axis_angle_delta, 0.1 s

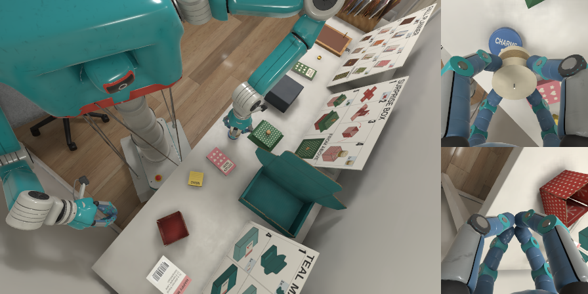R 419 -158 111, 21 47 -86, 89 27 37, 4, tips 0 -9 123, 9 0 124, 0 9 124, -9 0 124. L 293 333 90, 0 0 -100, 71 70 -1, 37, tips 0 25 122, 26 0 122, 0 -25 122, -25 0 122. Base. Camera 575 76 856, -29 21 -93, 41 91 8

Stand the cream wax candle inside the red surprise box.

right position: 0.0 0.0 0.0; gripper: 0.3; thumb: 0.0 0.0 0.0; index: -0.1 0.0 0.0; middle: 0.0 -0.1 0.0; ring: 0.1 0.0 0.0
left position: 2.9 -4.1 0.7; rotation: -0.20 -0.98 0.09 0.1; gripper: 2.3; thumb: 0.0 -2.0 -1.0; index: -2.9 0.0 -1.6; middle: 0.0 2.8 -1.5; ring: 2.8 0.0 -1.5
base: 0.0 0.0 0.0
